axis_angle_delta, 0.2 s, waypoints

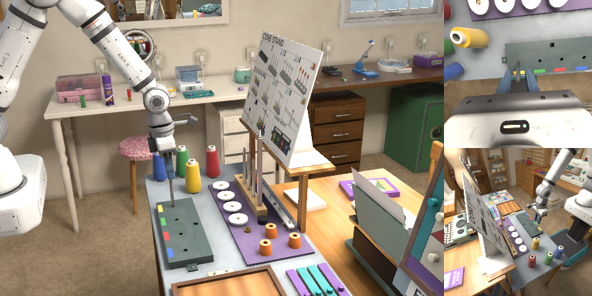R 528 -49 136, 9 0 -100, -5 -100 0, 30. Camera 355 -1150 671, 26 88 -39, 95 -30 -3

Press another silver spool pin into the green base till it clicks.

position: 0.0 -0.1 2.5
